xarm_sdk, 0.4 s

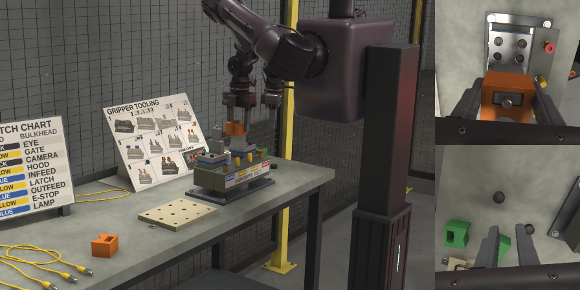R 451 -296 161, 1 0 -100, -41 91 0, 20. L 449 -76 191, 0 0 -100, -100 -1 0, 55. Base. Camera -726 1569 657, 59 -77 -25, -79 -61 1
right.set_servo_cartesian([451.5, -296.1, 160.6, -180.0, 0.5, -155.8])
right.set_gripper_position(152)
left.set_servo_cartesian([448.5, -76.2, 190.9, -180.0, 0.3, -89.7])
left.set_gripper_position(429)
base.move(0.0, 0.0, 0.0)

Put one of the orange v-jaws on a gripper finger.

right.set_servo_cartesian([451.1, -296.2, 160.7, -179.9, 0.6, -155.8])
left.set_servo_cartesian([448.1, -76.2, 191.2, -180.0, 0.3, -89.7])
left.set_gripper_position(545)
